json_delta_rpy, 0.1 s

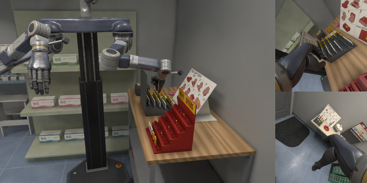R 532 -193 415, 0 0 -100, 100 0 0, 96, tips 15 -12 123, 21 106 124, 4 106 125, -13 107 122, -28 104 102. L 214 408 233, -19 -5 -98, 97 -17 -17, 12, tips 15 -33 125, 24 -60 125, 6 -60 126, -10 -40 66, -22 -39 60. Base. Camera 1415 -47 700, -91 24 -35, 25 97 1

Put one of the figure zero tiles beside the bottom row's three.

{"left": {"position": {"x": -19.2, "y": 9.4, "z": 3.7}, "rotation": {"roll": -0.2, "pitch": 1.5, "yaw": 5.6}}}
